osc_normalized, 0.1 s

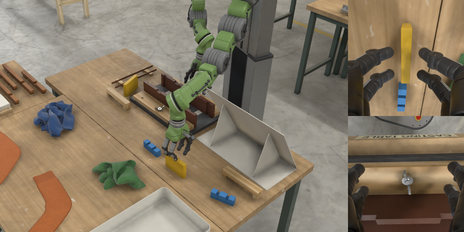R 214 54 77, 13 4 -99, -27 96 0, 116, tips 18 -66 149, 18 67 148, -18 67 148, -18 -67 148. L 547 504 109, 0 0 -100, 96 28 0, 33, tips 19 25 146, 18 -25 147, -18 -25 146, -18 25 147. Base. Camera 1128 1674 1273, -35 -72 -60, -90 43 1

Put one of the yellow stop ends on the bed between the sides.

[0.000, 0.000, 0.000, 0.000, 0.000, 0.000, -0.37, 0.000, 0.038, 0.005, 0.000, -0.029, 0.005, 0.000, -0.029, 0.005, 0.000, 0.029, 0.005, 0.000, 0.000, 0.000, 0.000, 0.000, 0.000, 0.47, 0.000, 0.000, 0.000, 0.000, 0.000, 0.000, 0.000, 0.000, 0.000, 0.000, 0.000, 0.000, 0.000, 0.000, 0.000]
